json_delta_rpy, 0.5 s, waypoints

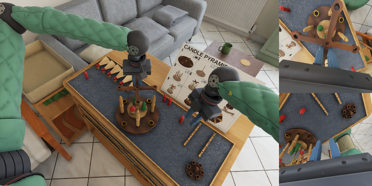R 626 -117 988, -23 14 -96, -49 -87 -1, 24. L 628 156 997, 0 0 -100, -66 75 0, 13. Camera 245 -160 1566, 48 38 -79, 63 -77 2

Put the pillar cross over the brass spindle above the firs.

{"right": {"position": {"x": -0.2, "y": 0.2, "z": 0.2}, "rotation": {"roll": -0.1, "pitch": 0.0, "yaw": 0.0}}, "left": {"position": {"x": -0.6, "y": -1.1, "z": -13.3}, "rotation": {"roll": -0.1, "pitch": 0.0, "yaw": 0.0}, "grip": 0.00}}
